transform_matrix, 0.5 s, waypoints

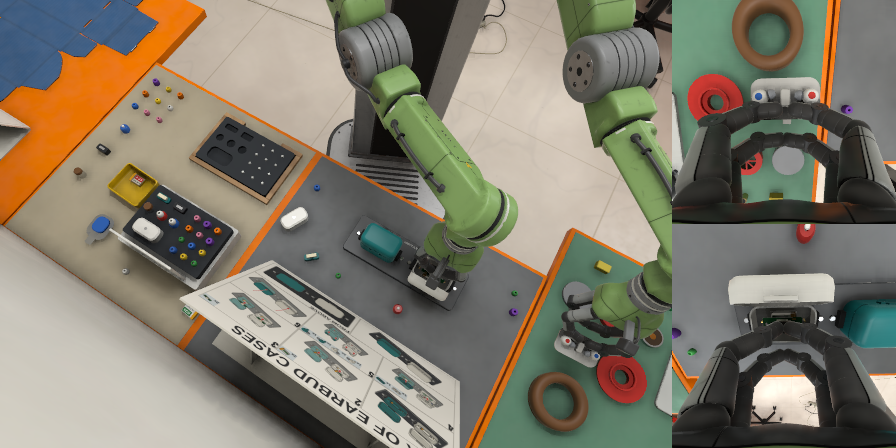R 498 68 48, 1 0 -100, -43 -90 0, 0, tips 18 -7 145, 18 8 145, -18 5 145, -18 -5 145. L 605 319 63, 28 -13 -95, -42 -91 0, 4, tips 19 11 131, 18 -9 131, -18 -6 130, -18 6 130. Base. Camera 741 -102 853, -35 -4 -94, -11 99 0
right matrix: 0.905 -0.426 0.006 0.498 -0.426 -0.905 0.001 0.068 0.005 -0.004 -1.000 0.048; gripper: 0.000; thumb: 0.018 -0.007 0.145; index: 0.018 0.008 0.145; middle: -0.018 0.005 0.145; ring: -0.018 -0.005 0.145
left matrix: 0.862 -0.422 0.279 0.605 -0.401 -0.906 -0.134 0.319 0.309 0.004 -0.951 0.063; gripper: 0.004; thumb: 0.019 0.011 0.131; index: 0.018 -0.009 0.131; middle: -0.018 -0.006 0.130; ring: -0.018 0.006 0.130
base: 0.000 0.000 0.000

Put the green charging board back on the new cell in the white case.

right matrix: 0.901 -0.434 0.014 0.497 -0.434 -0.901 0.001 0.068 0.012 -0.007 -1.000 0.041; thumb: 0.018 -0.007 0.144; index: 0.018 0.004 0.142; middle: -0.018 0.003 0.142; ring: -0.018 -0.002 0.142
left matrix: 0.862 -0.422 0.280 0.605 -0.401 -0.906 -0.134 0.319 0.310 0.003 -0.951 0.064; gripper: 0.000; thumb: 0.019 0.006 0.128; index: 0.019 -0.003 0.128; middle: -0.018 -0.003 0.128; ring: -0.018 0.003 0.128
